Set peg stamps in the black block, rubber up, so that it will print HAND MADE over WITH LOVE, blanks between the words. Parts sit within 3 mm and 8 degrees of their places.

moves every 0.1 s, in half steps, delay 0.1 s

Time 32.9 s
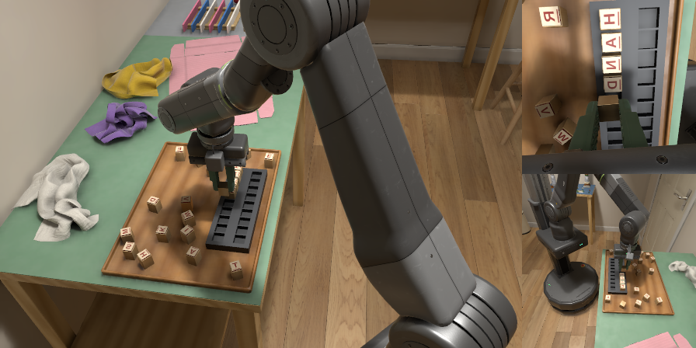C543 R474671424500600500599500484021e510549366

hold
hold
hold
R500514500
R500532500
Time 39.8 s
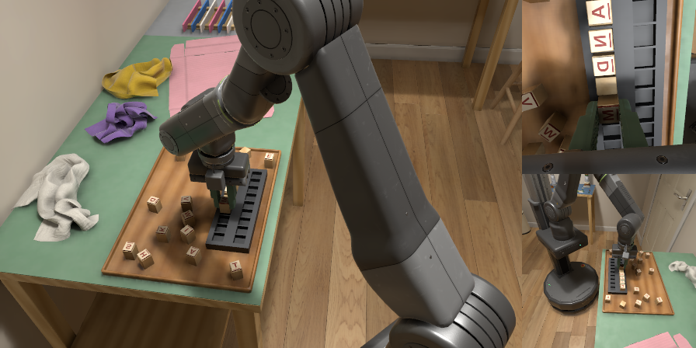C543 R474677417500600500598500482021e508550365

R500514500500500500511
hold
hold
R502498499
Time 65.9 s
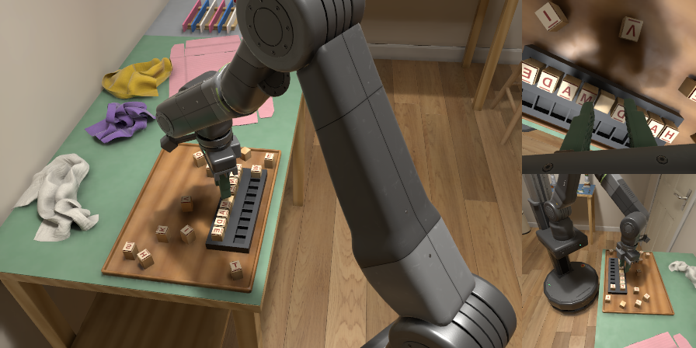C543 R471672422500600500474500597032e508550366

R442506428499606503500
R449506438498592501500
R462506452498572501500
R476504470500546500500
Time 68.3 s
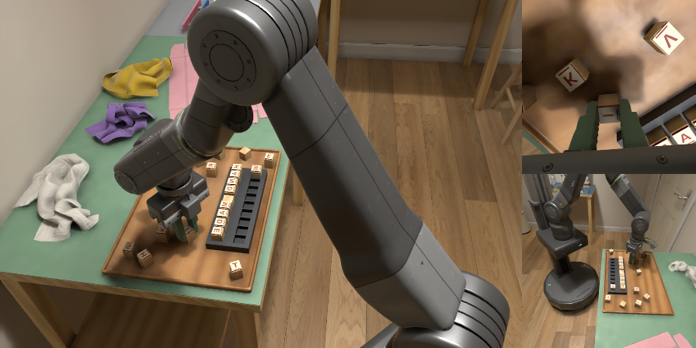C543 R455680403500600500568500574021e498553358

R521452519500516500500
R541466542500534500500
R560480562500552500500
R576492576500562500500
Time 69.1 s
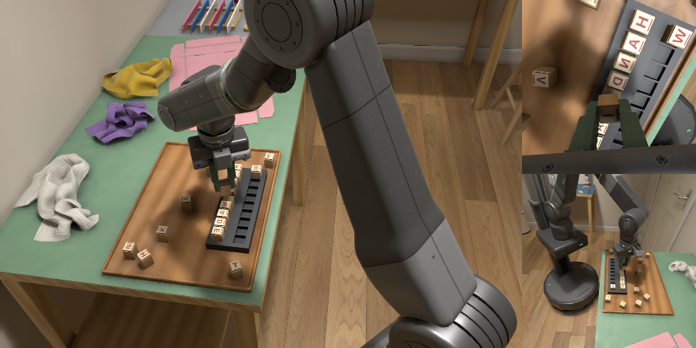C543 R478669428500600499599500513021e513549369

R555506555502546499500
R535504534502528499500
R517502516500514500500
R506500504
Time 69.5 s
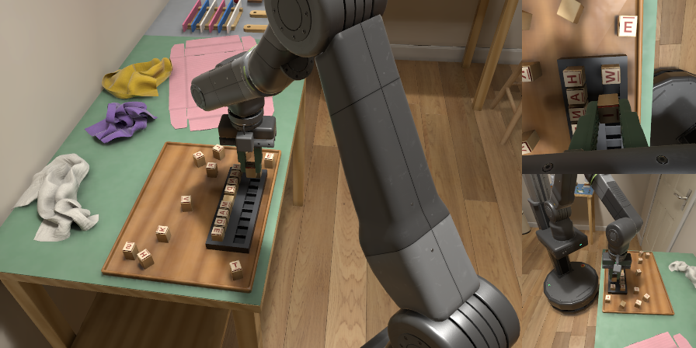C543 R488671438500600500599500484021e516551374

hold
R501498497
hold
R501500497
R499516498
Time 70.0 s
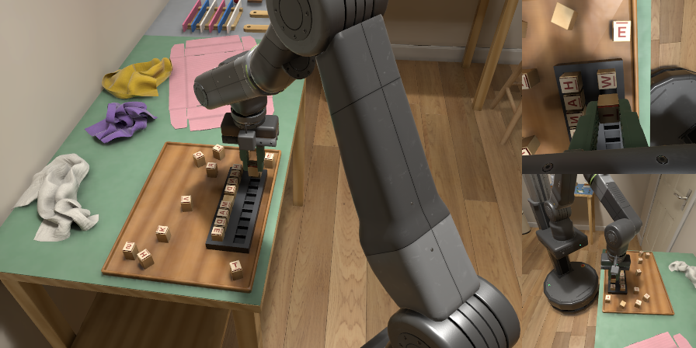C543 R489671438500600500598500482021e516551374

R499532498
R502534499
R502526499
R501520497
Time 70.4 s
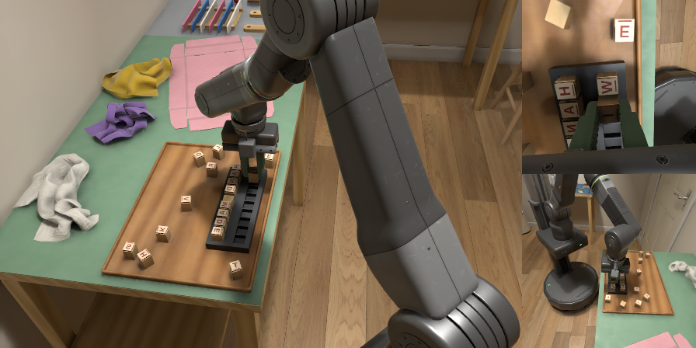C543 R489676438500600500598500482021e514553377

R501514497500500500511
R502506499
hold
hold
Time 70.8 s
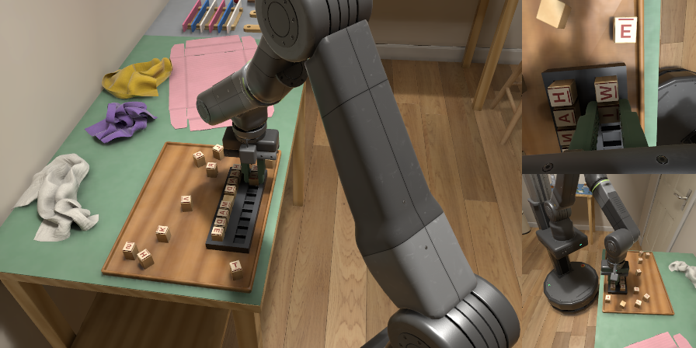C543 R489680438500600500598500482021e513555379

hold
hold
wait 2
R501476497
R499456494502504499500
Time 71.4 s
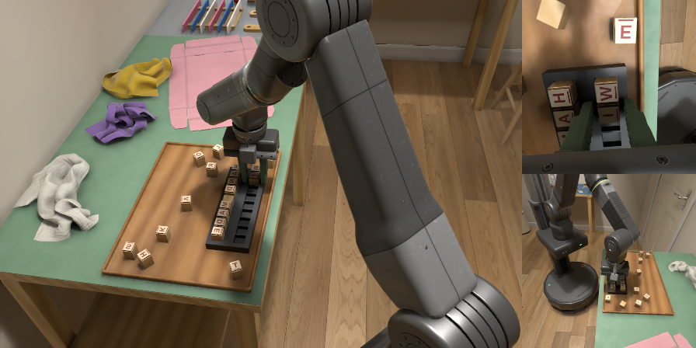C543 R489679438500600499598500482032e513555379

R497460472503514501500
R494476447500528500500
R487488417500546500500
R482496388500560500500
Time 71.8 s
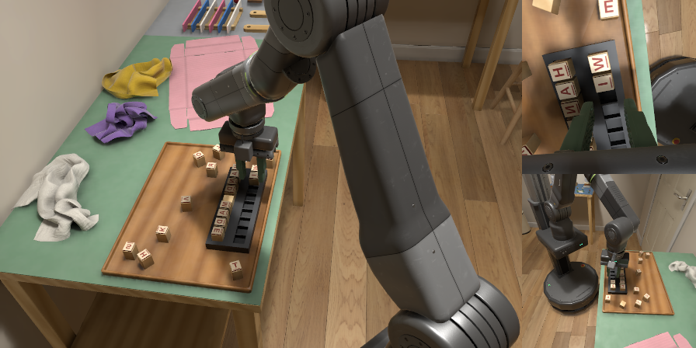C543 R487672427500600500592500461032e516548368

R483498372500566500500
R483500372500568500500
R484506374498568501500
R483512377498568501500
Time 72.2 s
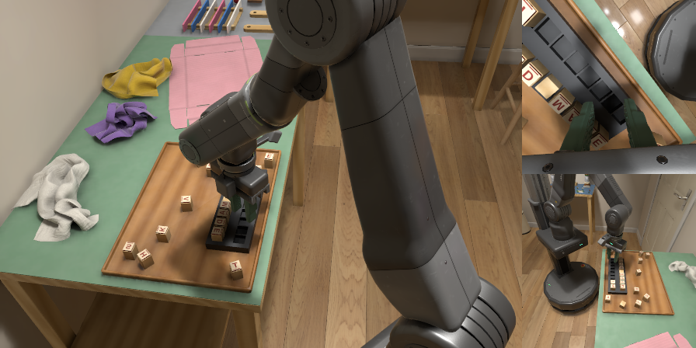C543 R484672403501600501567500426032e516543356

R486514393498560501500
R488516414500546500500
R493512445500530500500
R496506473498516501500
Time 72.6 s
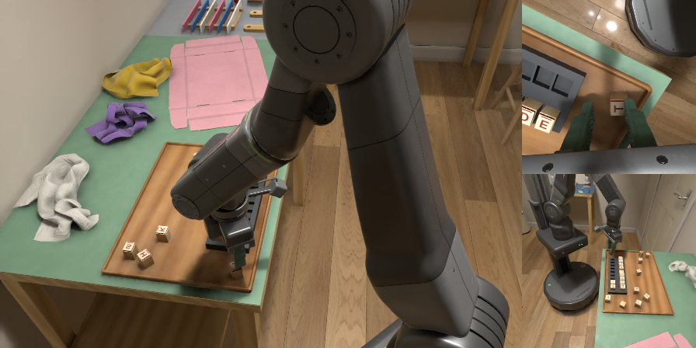C543 R481676382501600500532500405032e515540345

hold
R502500499
hold
hold
R502512499
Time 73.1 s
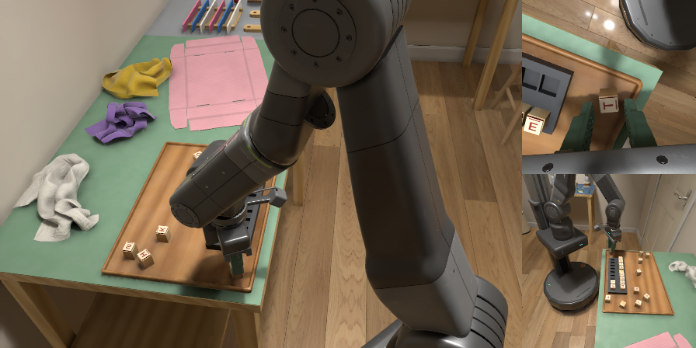C543 R480676380500600500528500404032e515540344

R502524499
R502524499
R502518499501500502468
R502512499
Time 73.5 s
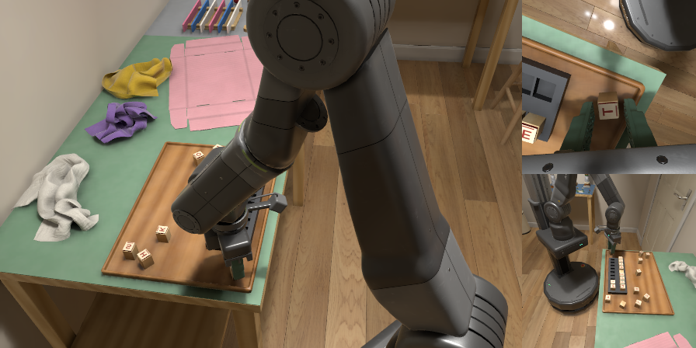C543 R480680380501600500528499404032e512541346

R500506500500500500500
hold
hold
hold
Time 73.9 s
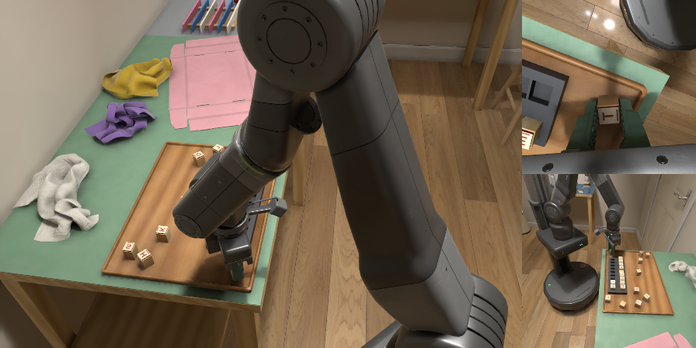C543 R480682380500600500528500404021e510542346

hold
hold
R502474499
R503448501
R505444511500492500500
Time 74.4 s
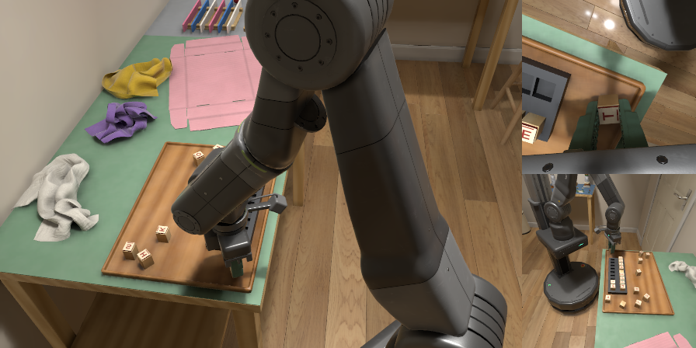C543 R480678380500600500528500404021e512541345

R507454528500482500500
R509470563500464500500
R514482594500446500500
R517494614500432500500
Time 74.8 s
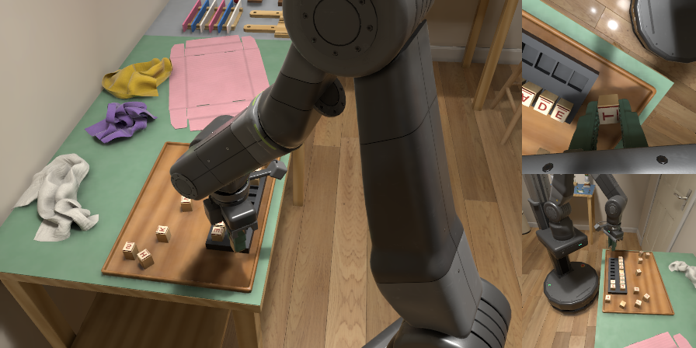C543 R482669393500600499552500415021e519539348

R518498621502426499500
R519502623502424499500
R520504620502426499500
R517506606502436499500
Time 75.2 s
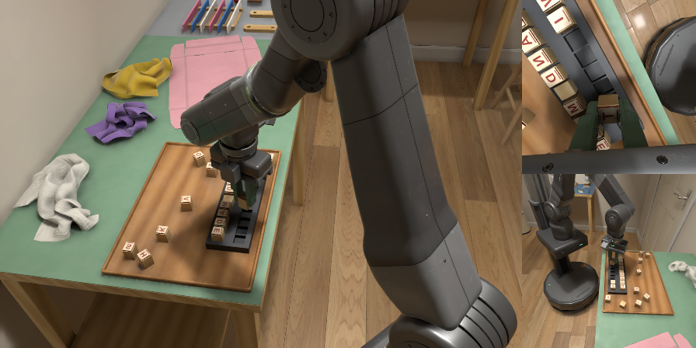C543 R486670420500600499590499456021e517545363

R513508583503450501500
R507506550501468502500
R504502522500484500500
R502498508502494499500
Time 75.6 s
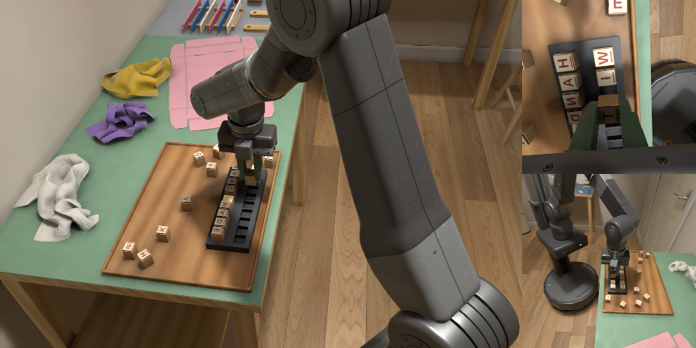C543 R488671432500600500598500480021e516549370

R501498502
hold
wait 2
R501516497
R501532497
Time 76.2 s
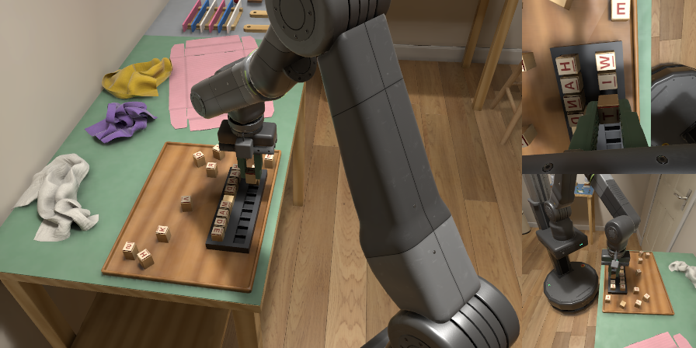C543 R488671433500600500598500481021e516549371

R501534497
R501528497
R502520499
R502514499500500500511
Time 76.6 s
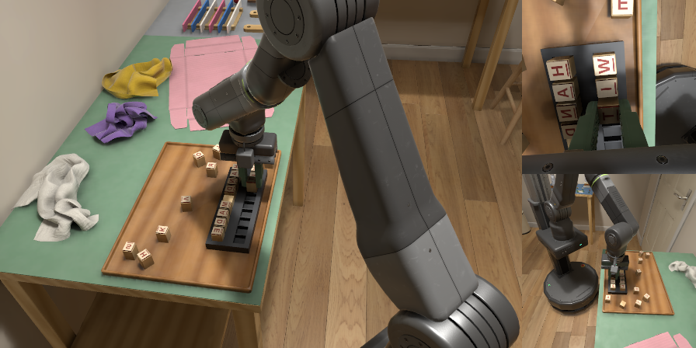C543 R488678432500600500598500481021e514552374

hold
hold
hold
hold
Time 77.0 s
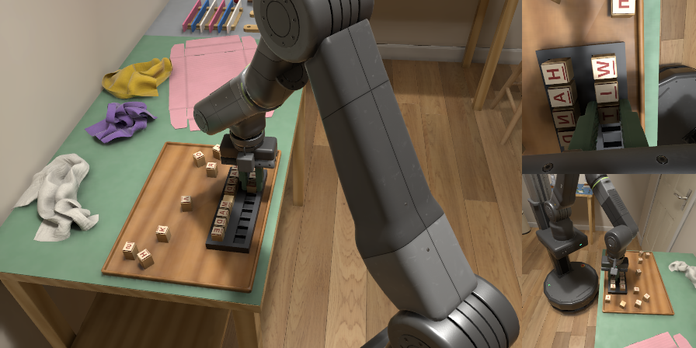C543 R488680433500600500598500481031e513553375

hold
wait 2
R499476498
R496456497500498500500
R483460484500490500500
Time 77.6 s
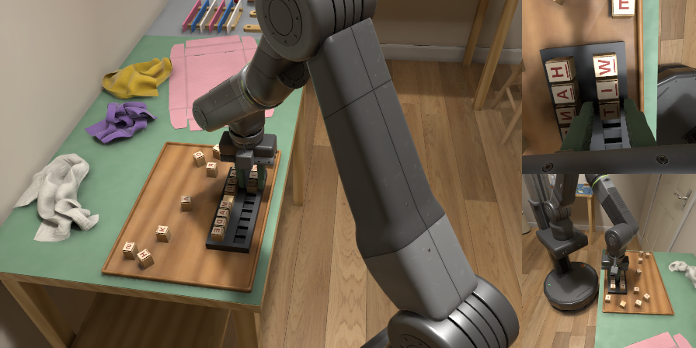C543 R488677432500600500598500482032e514552374

R464476469500482500500
R440488447500470500500
R420496430500462500500
R410500422500456500500
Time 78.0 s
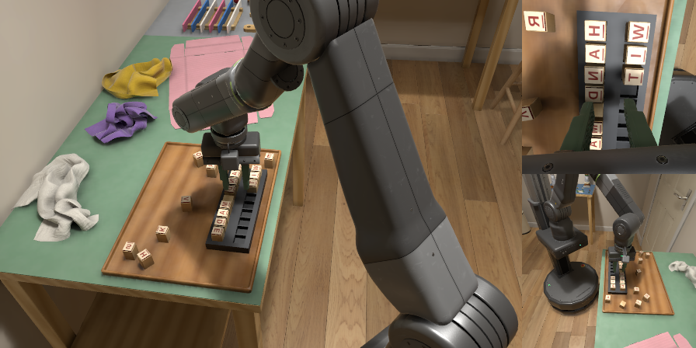C543 R478672424500600500600500499032e512549368

R409500420500454500500
R410498422498456501500
R410500422498456501500
R410506422499456503500
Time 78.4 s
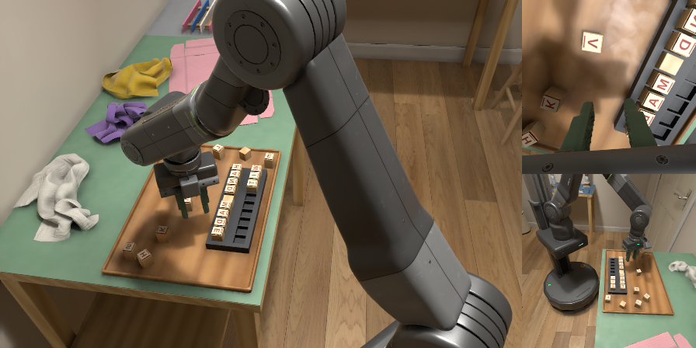C543 R454672405501600500593499537032e501550356

R415514424499458503500
R425516435500462500500
R441514449500470500500
R463508467498482501500
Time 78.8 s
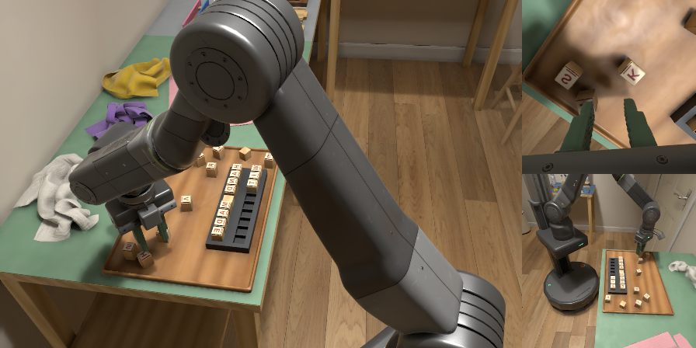C543 R439675392501600501580499560032e494553351

R485502483499492503500
R497498495501496502500
R502498499
hold
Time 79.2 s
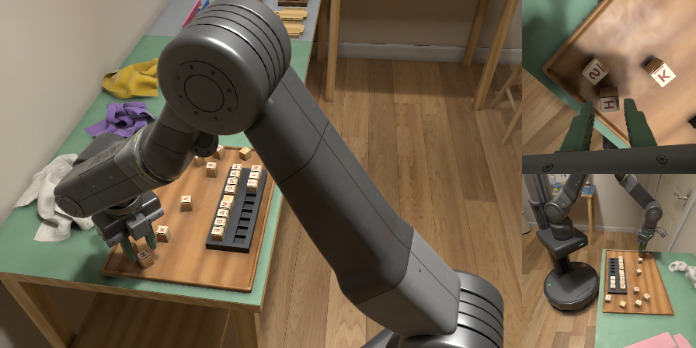C543 R435676388500600501576499565032e491554349

hold
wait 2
R503510501
R503522501
R504524500
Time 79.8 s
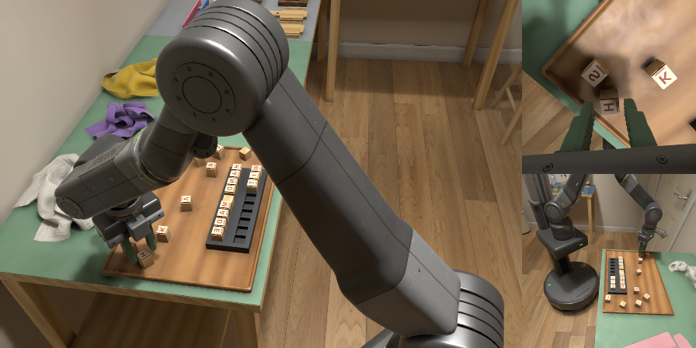C543 R435679389500600500576499565032e489556349

R502518499500500500468
R502510499
R502504499
hold
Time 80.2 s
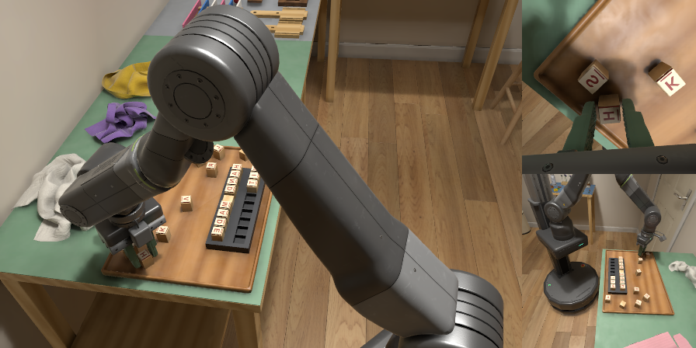C543 R435682389500600500576499565021e488557350

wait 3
R504474500
R504450500500502500500
R512444505500506500500
R524452517500510500500
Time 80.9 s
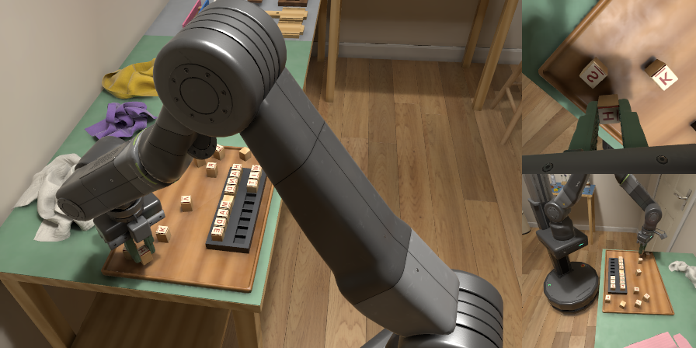C543 R435677389500600500577499564021e491555349

R549466536500522500500
R573480553500536500500
R590490564500544500500
R598496570500546500500
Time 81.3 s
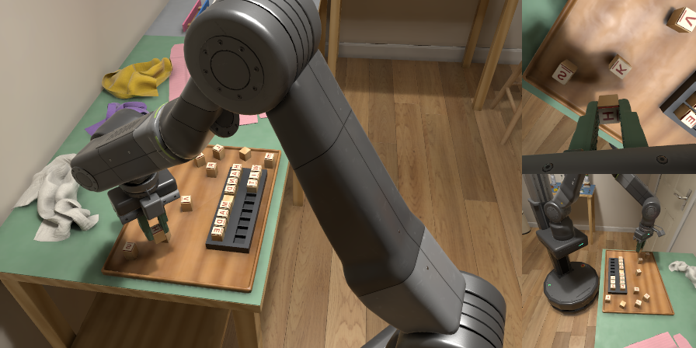C543 R445669396500600500586500550021e499550351

R599500573500548500500
R598500571500548500500
R598502570502548499500
R597504568502546499500
